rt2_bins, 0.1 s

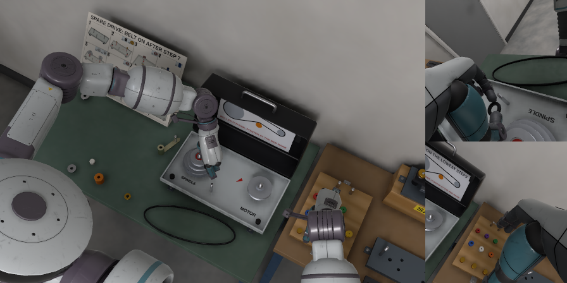R 520 -473 1116, -1 -1 -100, 100 0 -1, 119, tips 21 -14 152, 30 130 154, 6 130 155. L 594 -80 924, 0 -1 -100, 64 77 -1, 11, tips 24 -36 133, 27 -78 135, 9 -56 78. Base. Camera -144 -411 2537, 45 20 -87, 48 -88 5

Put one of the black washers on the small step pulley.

0 128 128 128 128 128 128 0 128 128 128 128 128 128 128 128 128 131 108 130 127 127 132 255 128 128 128 128 128 128 128 128 128 128 128 128
